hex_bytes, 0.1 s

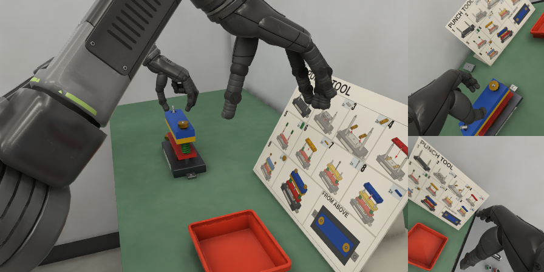R 77 155 445, 0 100 0, 96 0 26, 96, tips 15 -12 123, 21 106 124, 4 106 125, -13 107 122, -28 104 102. L -96 309 916, 0 100 1, -100 0 10, 44, tips 15 -18 124, 23 -76 125, 7 -76 126, -10 -40 66, -21 -39 60. Base. Camera 483, -3 40 92, 100 7 0

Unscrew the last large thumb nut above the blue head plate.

7FB8028028008008000008008008008008008008008008008008008008008008008867B28387FE7F68798AF800800800800800800800800800800800800800800800800800800
